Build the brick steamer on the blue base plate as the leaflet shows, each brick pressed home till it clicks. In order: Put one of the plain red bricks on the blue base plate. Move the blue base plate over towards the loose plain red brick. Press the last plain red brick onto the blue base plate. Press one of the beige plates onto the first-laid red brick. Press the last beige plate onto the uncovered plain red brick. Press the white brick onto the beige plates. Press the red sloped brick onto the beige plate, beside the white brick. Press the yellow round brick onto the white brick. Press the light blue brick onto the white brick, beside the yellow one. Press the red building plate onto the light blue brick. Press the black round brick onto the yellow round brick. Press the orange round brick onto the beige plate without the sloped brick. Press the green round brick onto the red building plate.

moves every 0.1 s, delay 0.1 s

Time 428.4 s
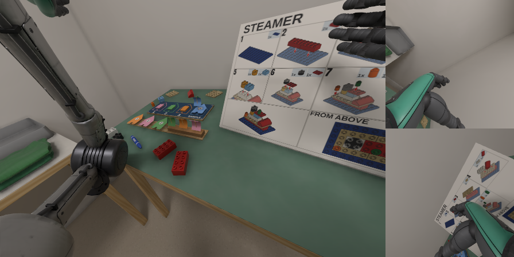C535 R546499305450485585581527552096t515488623i521606624m504606625r487607622l472604602e615531213 L451464340528483594595494471096t515512623i521394624m504394625r487393622l472396602e434549306 E526512

hold
R500498499 L500497499
R499493498e498499501 L499493498e510498498
R499487498501500500500e497497500 L499488497501500500500e517496495
R499482497e496491497 L499483496e517492492
R499480498e495487495 L499480497e515488490
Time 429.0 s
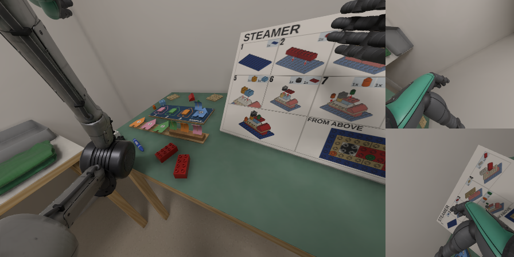C534 R547499306450485586581526552096t515488623i521606624m504606625r487607622l472604602e615535215 L452464342529482594595494470096t515512623i521394624m504394625r487393622l472396602e439552308 E526512

R499475498e494482494 L499476498e515483488
R499473499e494480494 L499473498500500499500e515480487
R500474499500500499500e494479494 L499473499e513480487
R500477500e495480492 L500477500e509482487
R500479500e495480493 L501479500500500500500e507483487
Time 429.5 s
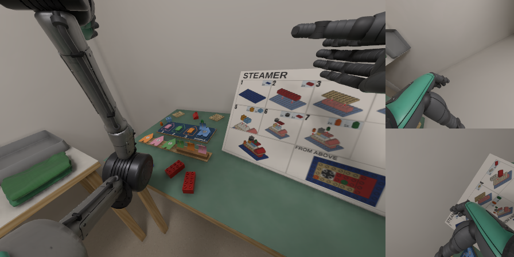C530 R551503313451485586582525551096t515488623i521606624m504606625r487607622l472604602e615542219 L456468349530482594595493469096t515512623i521394624m504394625r487393622l472396602e451560311 E526512

R500480500e495480493 L500480500e505484487
R500480500e495480493 L500480500e505483487
R500479500e495479493 L500479500e506482487
R500480499e495479493 L500479500e505482487
R500479499e495480493 L500479500e505481487
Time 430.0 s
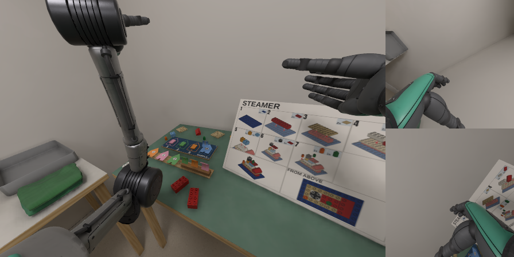C526 R555508320452485586583525550096t515488623i521606624m504606625r487607622l472604602e616548221 L461473357531482593594493468096t515512623i521394624m504394625r487393622l472396602e459566311 E526512

R500480500e495480493 L500480500e505482487
R500479500e495479494 L500480500e505481487
R500481501e495480494 L500481500e504482488
R500479501e495480495 L500479500e505480488
R500479500e495480495 L501479501e506479488
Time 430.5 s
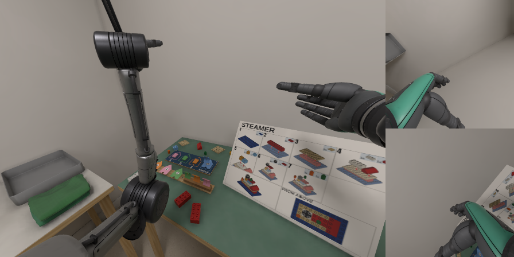C522 R559512327453485587583525550096t515488623i521606624m504606625r487607622l472604602e616552224 L465477365531482593594493467096t515512623i521394624m504394625r487393622l472396602e465571312 E526512

R500479500e495480495 L501479501e506479489
R500481500e495481495 L500481500e505481489
R500481500e495482495 L500481500e505481489
R501480500e495481496 L500480501e506479489
R501479501500500501500e495481497 L500479501e507478490
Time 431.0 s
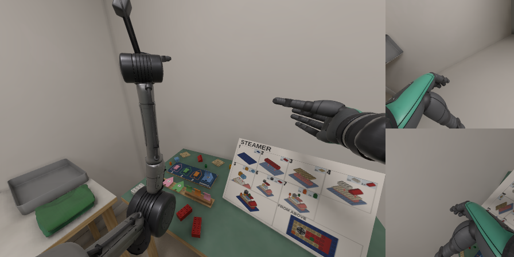C519 R562515332453485587583525549096t515488623i521606624m504606625r487607622l472604602e616556227 L469481371532482593594493467096t515512623i521394624m504394625r487393622l472396602e471575312 E526512

R500481501e495482497 L501481500e507480490
R500482500e495483498 L501481501e507480490
R500482500499500500500e495484498 L500481501e508480490
R500482501e495485498 L500482501499500501500e509480489
R500484501e495485498 L501484501e509481488
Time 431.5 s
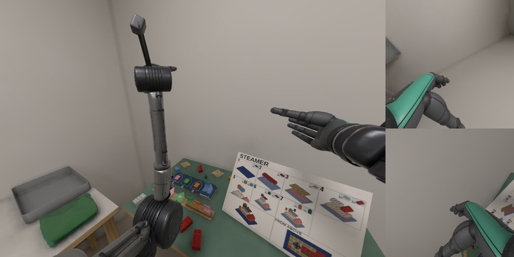C517 R565518338453485587583526549096t515488623i521606624m504606625r487607622l472604602e616559230 L472483377532482593594493466096t515512623i521394624m504394625r487393622l472396602e477576311 E526512

R500487500e495487496 L501487501e508484487
R500491500e496492498 L500491501e509489488
R501495501e497499500 Le511493491
Re498503502 L501500501
L501499501
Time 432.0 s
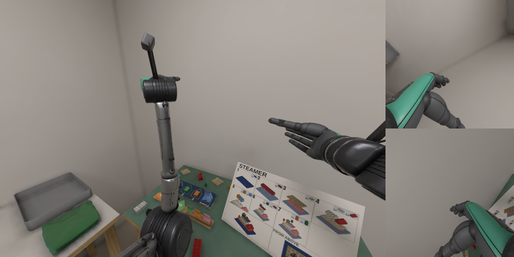C515 R566522341453485587583526549096t515488623i521606624m504606625r487607622l472604602e615563231 L473487380532483593594494466096t515512623i521394624m504394625r487393622l472396602e484578308 E526512

hold
R499498499
hold
E502509
E508533
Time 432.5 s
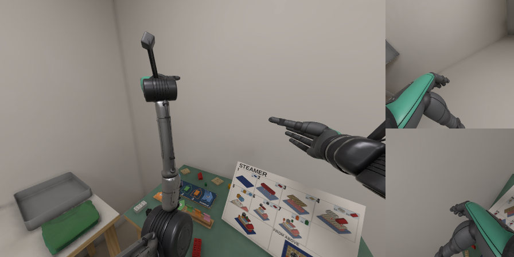C515 R566521341453485587583526549096t515488623i521606624m504606625r487607622l472604602e615563231 L473486380532483593594494466096t515512623i521394624m504394625r487393622l472396602e484577308 E526512

E517565
E524593
E527604
E524594
E517564
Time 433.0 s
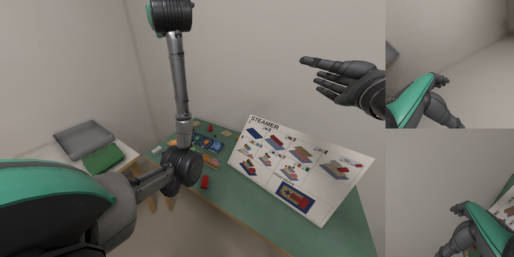C537 R578513336462485591588527540096t515488623i521606624m504606625r487607622l472604602e615555222 L489478384541483589590494457096t515512623i521394624m504394625r487393622l472396602e493569311 E532534

hold
hold
hold
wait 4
Li499500500m500504500
Li498500500m500524497r500516501l500505502
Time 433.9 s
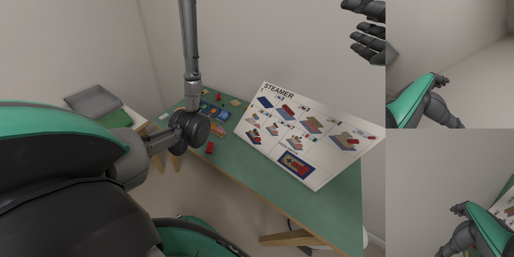C547 R582510334466485593589527536096t515488623i521606624m504606625r487607622l472604602e615551219 L496475386545483588588494453096t515512623i521394624m504394625r487393622l472396602e496566313 E534544

Li496500500m501550480r500543492l502529507
Li495500500m502554456r502562465l506558491
Lm502534457r503547448l507558463
Lm501512474l505532455
Ll501507470
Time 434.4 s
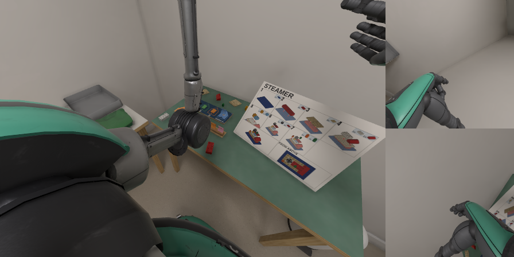C547 R582510334466485593589526536096t515488623i521606624m504606625r487607622l472604602e615551219 L496475386545483588588494453072t515512623i516395624m506454586r489457589l478455593e496566314 E534544

Lm500501495l500499487
L500500500t500499500i500502500r500500495
L501510499498500501500t500493501i500507501e492507501
L502523499495500503500t500488501i500512500l500500499e480515504
L503536498492500504500t500485501i500508499e468522506
